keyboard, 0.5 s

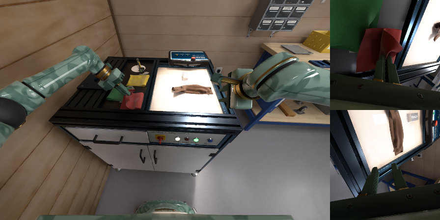R 222 279 320, 3 76 65, 5 -65 76, 29. L -195 369 436, 52 85 1, 85 -52 -3, 3. Base. Head 0 49. Camera 1327, 0 75 66, 100 0 0

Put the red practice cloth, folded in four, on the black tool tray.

L> a11 f25 s1 l5 x3
